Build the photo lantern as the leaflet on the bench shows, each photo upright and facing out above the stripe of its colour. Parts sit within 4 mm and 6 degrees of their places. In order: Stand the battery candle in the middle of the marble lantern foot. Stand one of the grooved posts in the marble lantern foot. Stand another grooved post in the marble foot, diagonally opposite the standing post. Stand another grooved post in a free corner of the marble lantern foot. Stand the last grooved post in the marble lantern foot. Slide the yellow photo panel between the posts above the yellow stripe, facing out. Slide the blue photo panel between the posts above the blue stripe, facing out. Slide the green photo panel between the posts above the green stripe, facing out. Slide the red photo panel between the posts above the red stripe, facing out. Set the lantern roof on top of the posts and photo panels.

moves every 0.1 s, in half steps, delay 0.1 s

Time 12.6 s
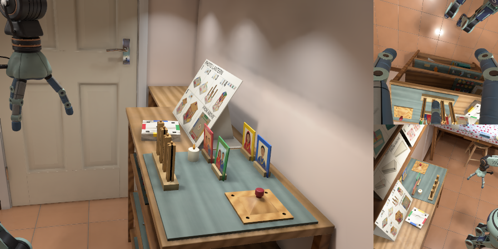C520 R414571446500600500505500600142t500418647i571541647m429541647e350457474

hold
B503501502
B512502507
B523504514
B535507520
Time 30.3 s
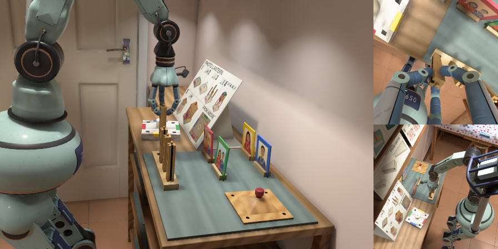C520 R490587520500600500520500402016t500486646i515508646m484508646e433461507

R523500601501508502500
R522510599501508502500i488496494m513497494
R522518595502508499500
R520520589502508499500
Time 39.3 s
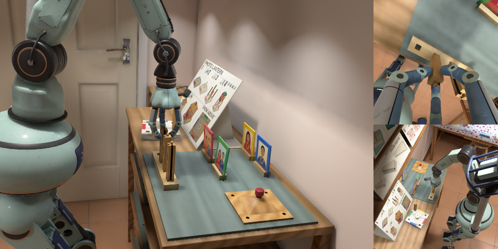C520 R491600497500600500523500403020t500484647i517509647m483510647e443465500

Rt500506496i487493493m513493493
hold
Ri488495494
Ri488496495m512496495
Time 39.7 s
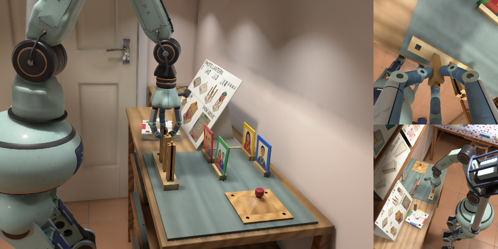C520 R491600497500600500523500403017t500485645i515507646m484508646e443465500

hold
hold
R500486500
R500472500
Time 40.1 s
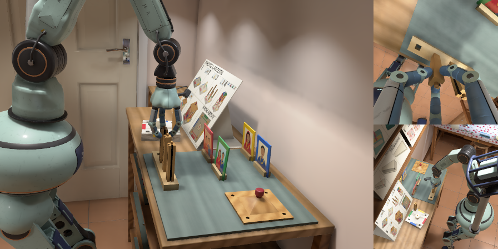C520 R491599497500600500523500403017t500485645i515507646m484508646e442465500

R499460506500496500500
R496452517500490500500i487497494
R491450541500478500500
R484454569500464500500
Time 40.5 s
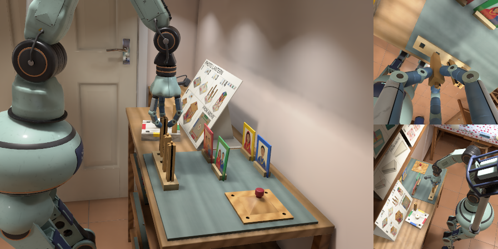C520 R490589501501600500532500405017t500485645i515508646m484508646e433461501

R480466588500456500500
R477476599501452502500
R477488602501450502500t500504498m513496494
R476498605501452502500
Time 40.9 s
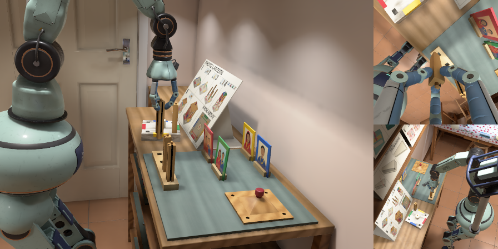C520 R486583522500600499563499422017t500485645i515508646m484508646e427459505

R475506603501456502500
R474512606501456502500
R476512605503456501500
R476512605503456501500
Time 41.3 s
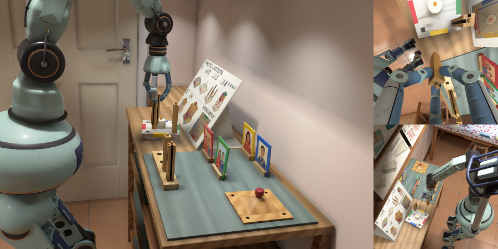C520 R480585545500600499585499448017t500485645i515508646m484508646e429461512

R476512605503456501500
R476512605503456501500
R475516603503454501500
R478520597501456502500t500504499i487496494m514497494
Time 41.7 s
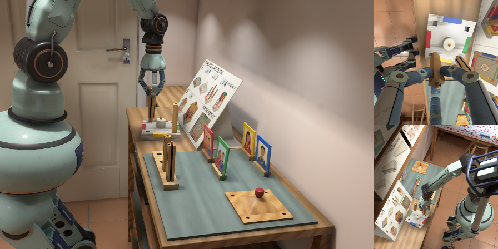C520 R475588567501600499598499479017t500485645i515508646m484508646e433464522

R481522583501460502500
R487522565503468501500
R491518546503478501500i487497494m513497494
R492512529503486501500
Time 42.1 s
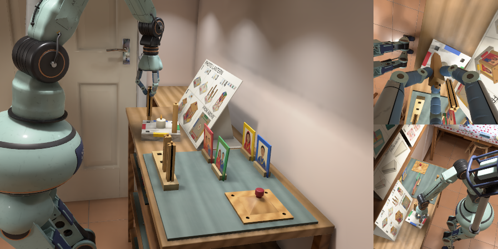C520 R472592582500600499600500503017t500485646i515508646m484509646e436469532

R497506514501492502500t500503498
hold
hold
R500500500502500499500
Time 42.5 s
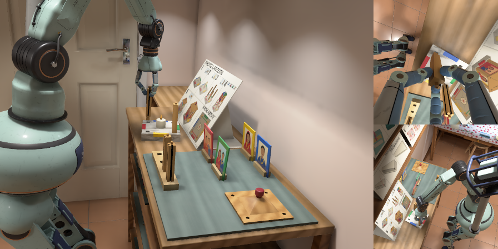C520 R472593584500600500600501507017t500485645i515508646m484509646e436470533

Rt500503499
hold
R499502498
R496504500500500496500
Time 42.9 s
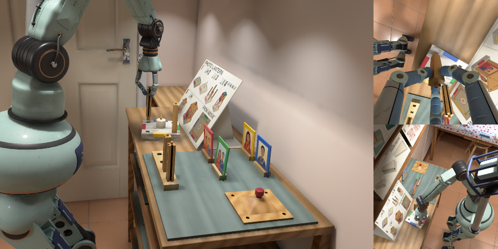C520 R472593584500600500600500507018t500485645i515508646m484509646e436469533

R491506501499500491500m514497494
R494508502
R498506501i486497494
hold
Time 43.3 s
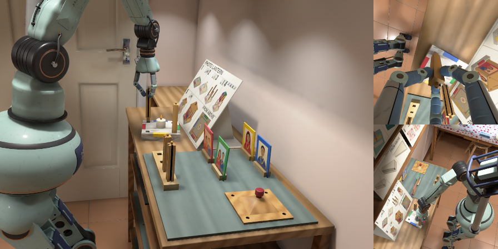C520 R471594584504600500600496507018t500485645i515508646m484509646e435469534

hold
hold
R499502498
Rt500502499
R500506500
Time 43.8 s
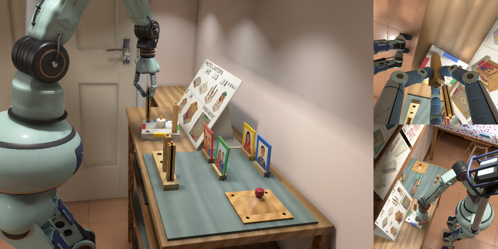C520 R470595584504600500600496507018t500485645i515508646m484509646e435469534

R500510500
R500514500
R499514498
R499514498
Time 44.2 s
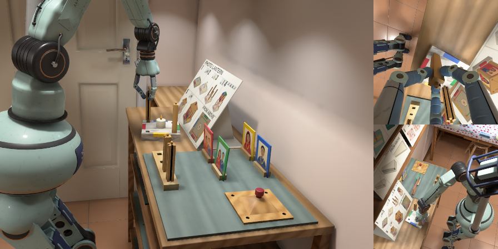C520 R470597584504600500600496507018t500485645i515508646m484509646e436470535

R500514500i486498494
R500512500
R500508500
hold
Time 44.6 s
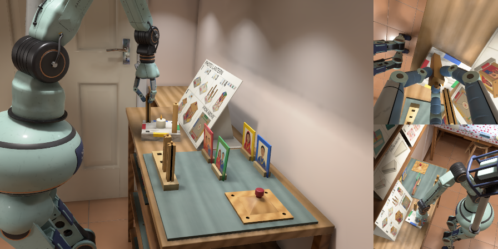C520 R470600584504600500600496507018t500485645i515508646m484509646e437472537

R500502500
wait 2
Rt500501499i493499497m507499497
Rt500499500i499500500m501500500
Rt500498500i502501500m498501500
Rt500496500i503502500m497502500
Rt500493501i505503500m495503500
Rt500494501i505503500
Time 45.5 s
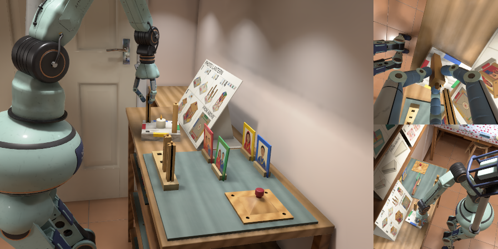C520 R470600584504600500600496507024t500482645i518510646m482510646e437472537

Rt500495501i503502500
Rm499501500
hold
hold
R500488500
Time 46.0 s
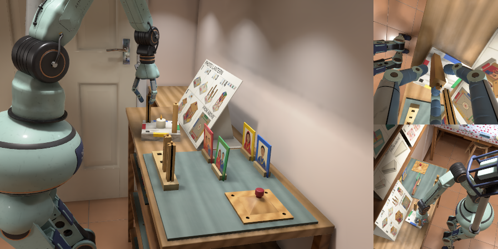C520 R470600584504600500600496507034t500475646i521512647m478513647e437472537

R502474499
R501458497
R501450494
R507446477
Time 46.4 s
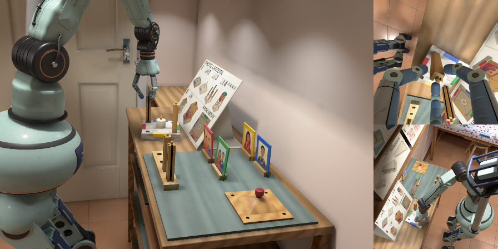C520 R471593583504600500600496507034t500475646i521512647m478513647e434468532

R516446457500498500500
R522456434498496501500
R527470415498496501500t500499500
R530484405498496501500
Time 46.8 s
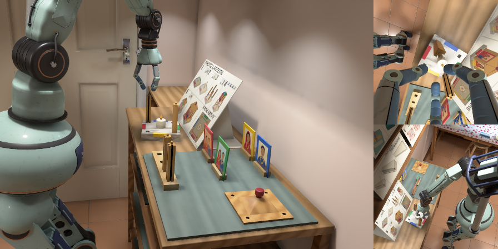C520 R474583572504600500600496509034t500475646i522512647m478513647e430462520

R531494403498496501500
R530500401498496501500
R527502400498494501500
R528504398498494501500
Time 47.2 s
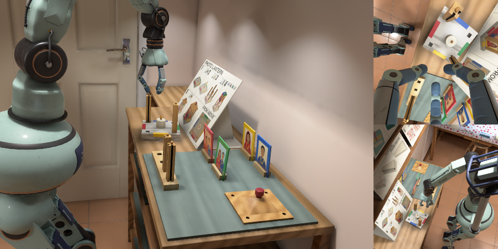C520 R480581551503600500599497512034t500475646i522512647m478513647e427460511

R528506398498494501500
R528506402498494501500
R527504400498494501500
R527504400497494499500
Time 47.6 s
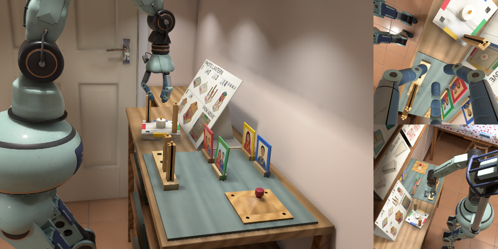C520 R486582528501600501599498517034t500475646i522512647m478513647e427459506

R526508399496494500500
R524514400497494502500
R522518399498496501500
R519520403497496499500
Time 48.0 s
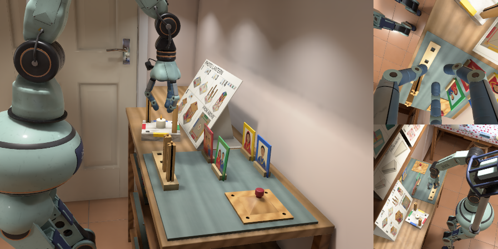C520 R491584507500600501598500521034t500475646i522512647m478513647e431460502

R514522406497496499500
R510520423
R508518438498498501500
R506514456
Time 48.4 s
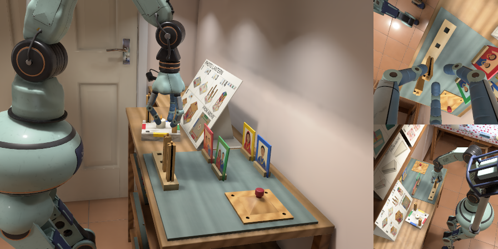C520 R494588488500600501597499524034t500475646i522512647m478513647e437462497

R504510472
R503504486
hold
R500500500
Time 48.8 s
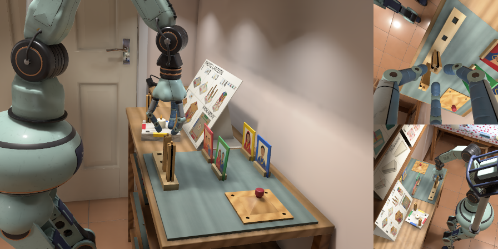C520 R495590483500600500597500524034t500475646i522512647m478513647e438463496

hold
hold
R500506500500498500500
R498514501
R498524501
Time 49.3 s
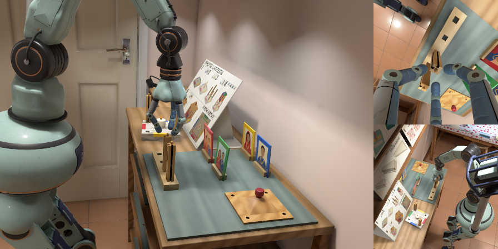C520 R494591483500600500597500525034t500475646i522512647m478513647e439463496

R500530500
R500532500
R500532500
R500522500
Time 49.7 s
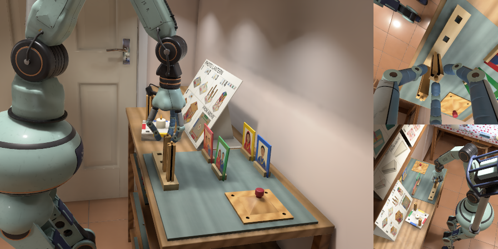C520 R495598483500600500597500525034t500474646i521512647m478513647e444466495

R500512500
hold
hold
Rt500504500i496498500m504497500
hold
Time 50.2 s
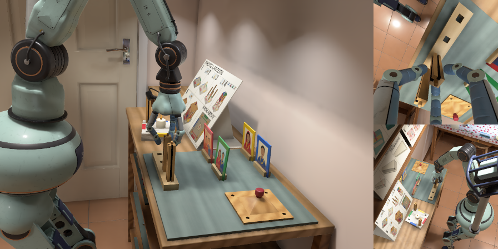C520 R495600483500600500597500525034t500475646i521512647m478513647e446467495

Rt500504500i496498500m504497500
Rt500504500i496498500m505498500
Rt500504500i496498500m505498500
Rt500504500i498499500m505498500
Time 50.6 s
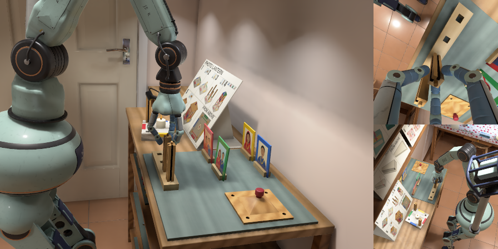C520 R495600483500600500597500525023t500480646i517510647m483509647e446467495

Rt500504500i500500499m500500499
Rt500504500i500500499
Rt500501499i496498498m505498498
Rt500503498i491495496m510495496
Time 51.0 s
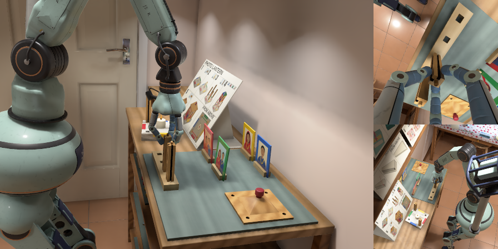C520 R495600483500600500597500525020t500485647i518510647m483509647e446467495

Rt500505497i487493495m514493495
Rt500507497i487494494m513494494
Ri487496495
hold
hold
